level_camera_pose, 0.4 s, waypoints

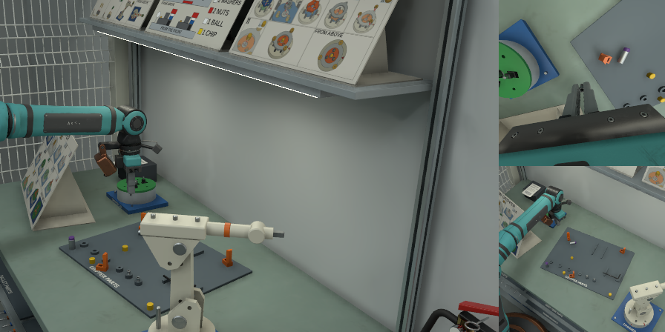R -345 677 1682, 0 100 -1, 38 -1 -92, 9. Base. Camera 797, 1 33 94, 100 -4 0
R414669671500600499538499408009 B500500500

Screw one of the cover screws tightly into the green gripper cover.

R409668716500600500563500422000
